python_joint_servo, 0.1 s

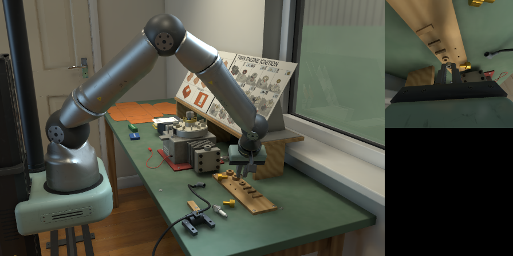R joints 36 43 24 103 22 41 -108, 562 -50 62, 12 50 -86, -96 28 3, 12. Torso joints 488. Base. Camera 42 -991 539, 33 90 -29, 94 -35 0
arm.servo_j([0.629, 0.757, 0.420, 1.793, 0.382, 0.718, -1.889])
arm.gripper.move(0.012)
torso.move(0.488)
base.move(0.000, 0.000, 0.000)

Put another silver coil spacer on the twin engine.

arm.servo_j([0.592, 0.690, 0.417, 1.848, 0.468, 0.777, -1.701])
arm.gripper.move(0.000)
